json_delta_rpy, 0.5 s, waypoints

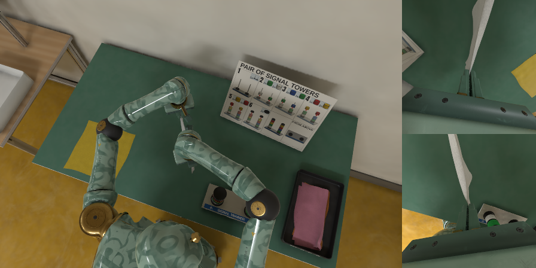R 430 113 1000, 1 -1 -100, 71 -71 1, 2. L 577 254 997, 0 1 -100, -70 71 1, 2. Base. Camera 220 -56 2005, 30 18 -94, 50 -86 0

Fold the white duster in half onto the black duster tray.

{"right": {"position": {"x": 0.3, "y": 0.9, "z": -0.7}, "rotation": {"roll": -0.1, "pitch": 0.0, "yaw": 0.0}, "grip": 0.03}, "left": {"position": {"x": 0.6, "y": 0.8, "z": -0.7}, "rotation": {"roll": -0.1, "pitch": 0.0, "yaw": 0.0}, "grip": 0.04}, "base": {"forward": 3.7, "left": -41.1, "turn_left": -0.7}}
